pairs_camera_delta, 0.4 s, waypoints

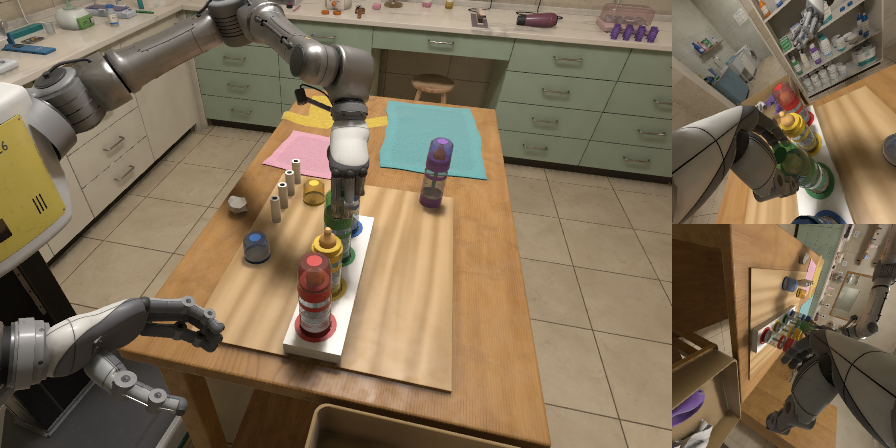R -167 170 484, 88 46 14, 13 -50 85, 78, tips 11 4 134, 24 98 135, 6 98 135, -12 99 132. L 8 -41 777, -2 77 64, -7 -64 77, 46, tips 13 -18 134, 25 -81 135, 6 -79 135, -12 -47 60. Base. Camera 1499, 2 -77 -64

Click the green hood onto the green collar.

R: position x=+0 y=+0 z=+0 grip=-1 thumb thumb_x=+0 thumb_y=-1 thumb_z=+0 index index_x=+0 index_y=+0 index_z=+0 middle middle_x=+0 middle_y=+0 middle_z=+1 ring ring_x=+0 ring_y=+0 ring_z=+0 | L: position x=+0 y=+1 z=+1 rotation rx=+0.2 ry=+0.0 rz=+0.0 grip=+2 thumb thumb_x=+0 thumb_y=+1 thumb_z=+0 index index_x=-1 index_y=-1 index_z=+0 middle middle_x=+0 middle_y=-1 middle_z=+0 ring ring_x=+0 ring_y=+1 ring_z=+0 | base forward=+0 left=+0 turn_left=+0.0
